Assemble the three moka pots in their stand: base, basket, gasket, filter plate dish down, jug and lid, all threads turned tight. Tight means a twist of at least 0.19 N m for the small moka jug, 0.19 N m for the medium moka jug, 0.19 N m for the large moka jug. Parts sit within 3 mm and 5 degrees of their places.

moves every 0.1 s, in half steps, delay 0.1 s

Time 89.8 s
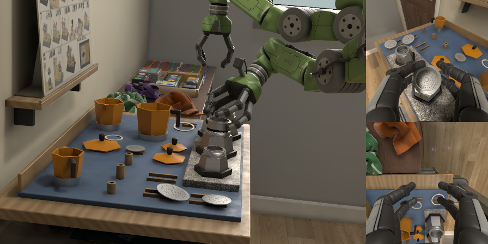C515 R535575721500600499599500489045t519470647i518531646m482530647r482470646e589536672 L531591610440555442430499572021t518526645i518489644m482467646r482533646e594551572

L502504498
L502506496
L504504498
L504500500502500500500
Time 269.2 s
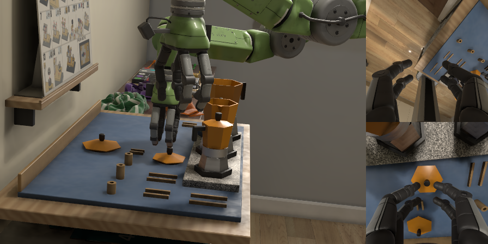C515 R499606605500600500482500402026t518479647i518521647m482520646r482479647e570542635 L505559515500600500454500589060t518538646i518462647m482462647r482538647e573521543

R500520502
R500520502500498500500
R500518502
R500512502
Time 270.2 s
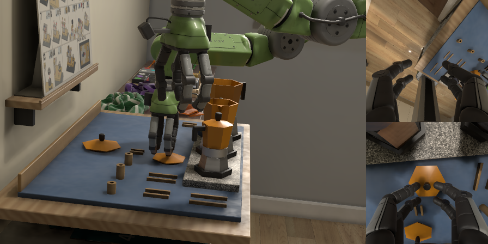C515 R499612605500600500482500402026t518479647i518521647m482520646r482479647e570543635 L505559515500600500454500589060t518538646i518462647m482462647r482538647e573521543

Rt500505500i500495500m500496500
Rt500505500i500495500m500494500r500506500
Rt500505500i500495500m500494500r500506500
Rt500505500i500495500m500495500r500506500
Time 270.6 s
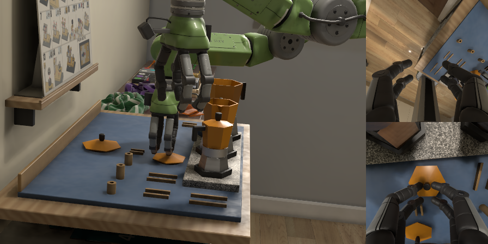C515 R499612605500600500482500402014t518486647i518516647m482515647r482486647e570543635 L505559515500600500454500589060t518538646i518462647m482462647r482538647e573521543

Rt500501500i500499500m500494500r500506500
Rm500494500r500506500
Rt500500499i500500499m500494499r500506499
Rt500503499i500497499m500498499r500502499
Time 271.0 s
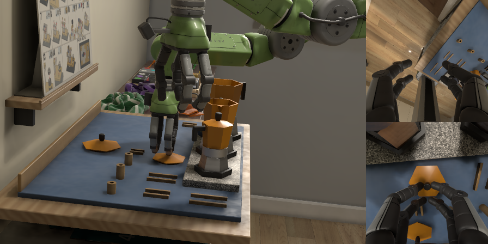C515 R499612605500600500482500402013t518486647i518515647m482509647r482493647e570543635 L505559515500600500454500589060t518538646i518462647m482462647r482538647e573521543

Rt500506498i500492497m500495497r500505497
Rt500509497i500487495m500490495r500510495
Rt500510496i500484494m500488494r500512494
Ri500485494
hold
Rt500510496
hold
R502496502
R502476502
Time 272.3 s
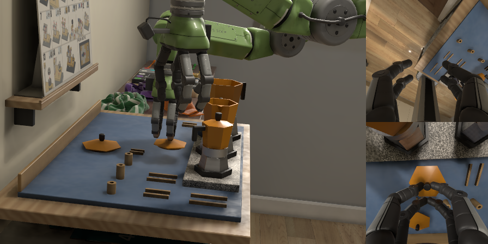C515 R499599606499600500489500401009t518488647i518514646m482506645r482495646e570541636 L505559515500600500454500589060t518538646i518462647m482462647r482538647e573521543

R513376511500468498500
R533382510502462498500
R559396509502458498500
R588430508500456500500
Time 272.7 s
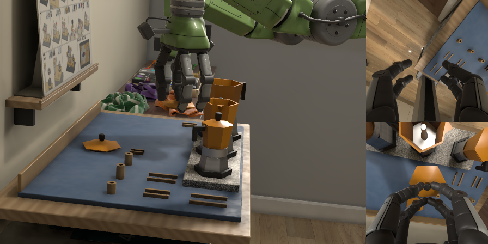C515 R504575607499600500513500401009t518488647i518514646m482506645r482495646e572534636 L505559515500600500454500589060t518538646i518462647m482462647r482538647e573521543

R603462504500458498500
R599490502502466498500
R577502501502474498500e561486521 Le498502500
R544516501502484498500
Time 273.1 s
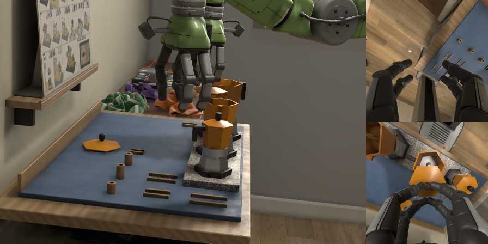C515 R523568608499600500538500408009t518488647i518514646m482506645r482495646e587530641 L505559515500600500454500589060t518538646i518462647m482462647r482538647e573521543

R518522500
R504520502
R500508502500500498500
hold
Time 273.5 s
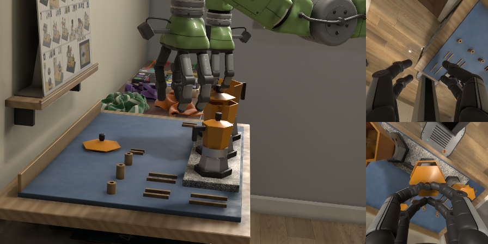C515 R526572608500600500543500410009t518488647i518514646m482506645r482495646e592531643 L505559515500600500454500589060t518538646i518462647m482462647r482538647e572521543

hold
hold
R504498502
hold
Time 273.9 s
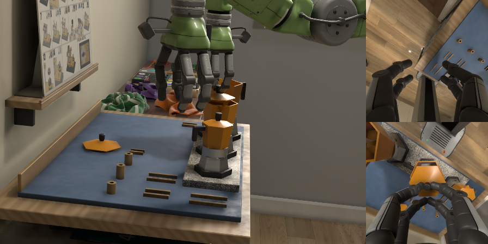C515 R526572608500600500543500410009t518488647i518514646m482506645r482495646e592531642 L505559515500600500454500589060t518538646i518462647m482462647r482538647e572521543

hold
R506500503
R511500507
R515500508
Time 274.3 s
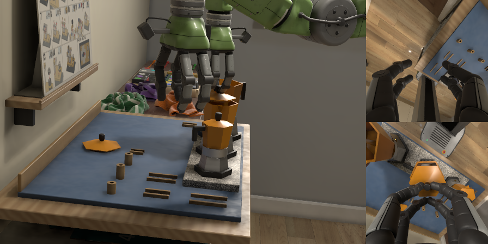C515 R527572608500600500543500410009t518488647i518514646m482506645r482495646e592531643 L505559515500600500454500589060t518538646i518462647m482462647r482538647e572521543

R513500509
R509506505
R504512504500498500500
R502516502
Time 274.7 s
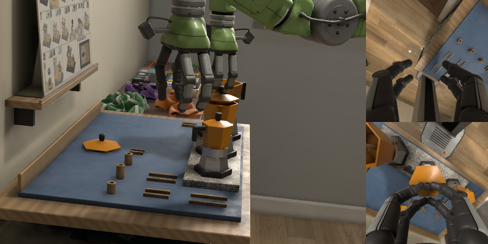C515 R528573609500600500543500410009t518488647i518514646m482506645r482495646e594531644 L505559515500600500454500589060t518538646i518462647m482462647r482538647e572521543

R502514502
R502508502
hold
hold
R502502502t500505498i500493498m500494498r500506498
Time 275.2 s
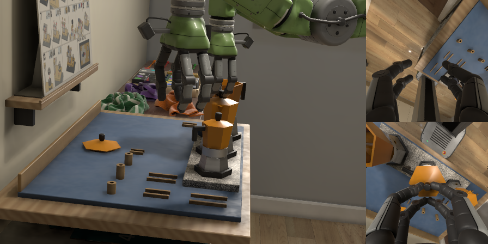C515 R528575609500600500544500410009t518488647i518514646m482506645r482495646e594533644 L505559515500600500454500589060t518538646i518462647m482462647r482538647e572521543

R502504502t500499500i500499500m500499500r500501500
R502502502i500501500m500501500r500499500
R502500502t500498500i500502500m500502500r500498500
Rt500498500i500502500
Rt500497500i500503500m500503500r500497500
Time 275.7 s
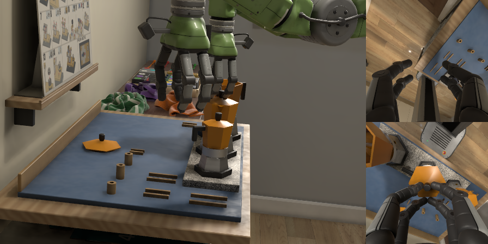C515 R528575609500600500544500410013t518486647i518516647m482508646r482493646e594533644 L505559515500600500454500589060t518538646i518462647m482462647r482538647e572521543

Rt500493500i500508500m500511500r500488500
Ri500506500r500488501
Ri500503500m500509501
Ri500499500r500495500
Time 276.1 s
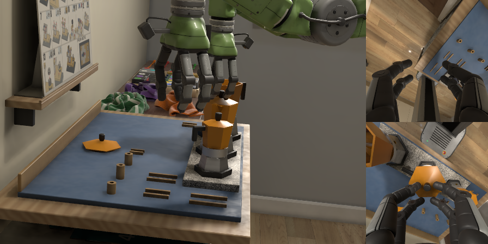C515 R528575609500600500544500410025t518480647i518522647m482516646r482484646e594533644 L505559515500600500454500589060t518538646i518462647m482462647r482538647e572521543

R498488502500502502500i500499500
R492466503500504504500
R467468508499510508500m500501500
R427494517496520519500
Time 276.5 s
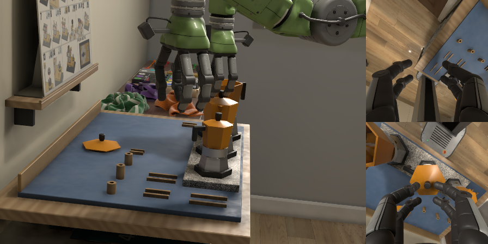C515 R527573609499600500543501409026t518479647i518521647m482520647r482480646e594532644 L505559515500600500454500589060t518538646i518462647m482462647r482538647e572521543

R398526522497526525500
R386546524495526525500
R386556522494522521500
R388560521494520519500
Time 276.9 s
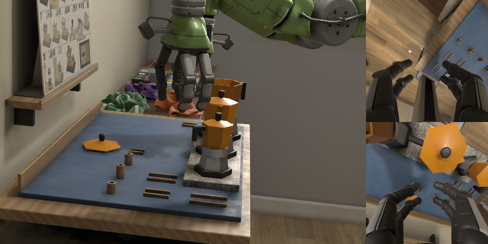C515 R508576613486599499528503404026t518479647i518521647m482521647r482479646e585537642 L505559515500600500454500589060t518538646i518462647m482462647r482538647e572521543

R389560519496516519500
R389564519496514517500
R391562519494514517500
R395560518494514515500
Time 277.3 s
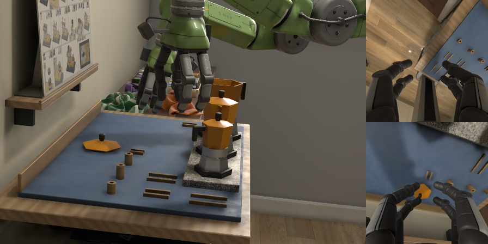C515 R484589617475597499515503401026t518479647i518521647m482521647r482479646e573540641 L505559515500600500454500589060t518538646i518462647m482462647r482538647e573521543

R405554517496512515500
R421546515495508513500
R443534511497504508500
R462522506
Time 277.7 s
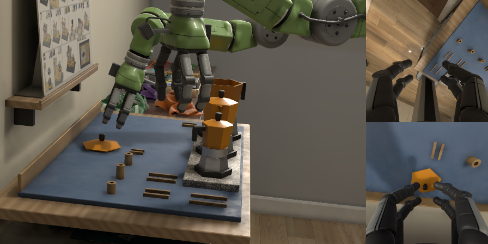C515 R464600620468595499507501400026t518479647i518521647m482521647r482479646e560536640 L505559515500600500454500589060t518538646i518462647m482462647r482538647e573521543

R480510504
R492504503
hold
hold
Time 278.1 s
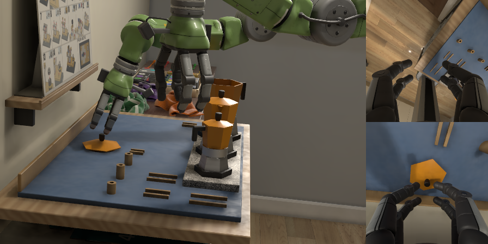C515 R458604621466594498506500400026t518479647i518521647m482521647r482479646e554533639 L505559515500600500454500589060t518538646i518462647m482462647r482538647e573521543

hold
hold
R498508502
R494516501
R492520501
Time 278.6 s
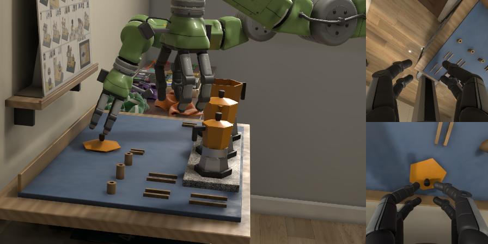C515 R458605621466594498506500400026t518479647i518521647m482521647r482479646e554533639 L505559515500600500454500589060t518538646i518462647m482462647r482538647e573521543

R492518499
R494516501
R498510500
R500504502
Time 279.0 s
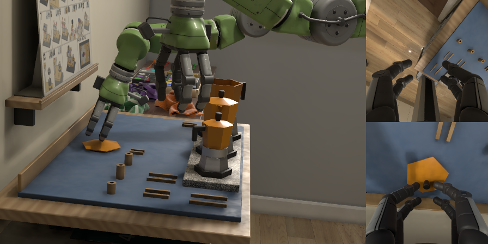C515 R456609620466594498506500400026t518479647i518521647m482521647r482479646e550530639 L505559515500600500454500589060t518538646i518462647m482462647r482538647e573521543

hold
hold
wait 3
R502496502
hold
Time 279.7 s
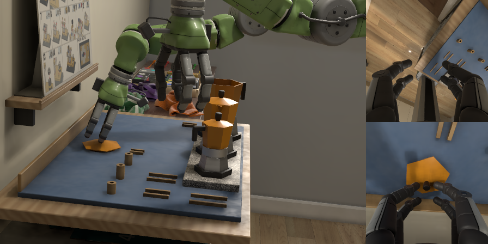C515 R455610620466594498506500400026t518479647i518521647m482521647r482479646e550530638 L505559515500600500454500589060t518538646i518462647m482462647r482538647e573521543

hold
hold
Rt500506500i500495500m500495500r500504500
hold
Rt500506500i500494500m500494500r500504500
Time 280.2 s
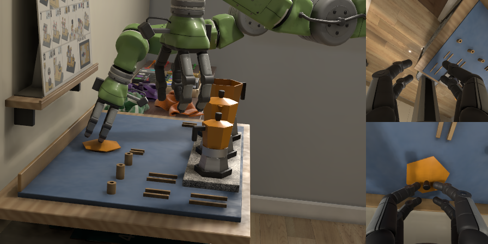C515 R455609620466594498506500400021t518482647i518519647m482519647r482481646e550530638 L505559515500600500454500589060t518538646i518462647m482462647r482538647e573521543

Rt500506500i500494500m500494500r500505500
Rt500506500i500494500m500494500
Rt500501500i500497500m500494500r500505501
Rt500500499i500499499m500494500r500505500
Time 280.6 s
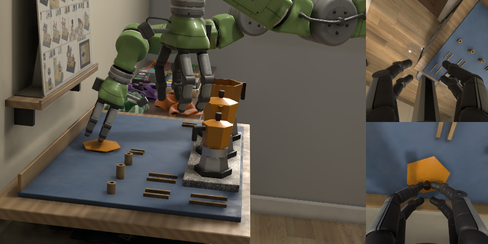C515 R455609620466594498506500400011t518487648i518515648m482512647r482486646e550530638 L505559515500600500454500589060t518538646i518462647m482462647r482538647e573521543

Rm500494500r500505500
Rm500494499r500506499
Rr500505500
Ri500498499m500498499r500501499
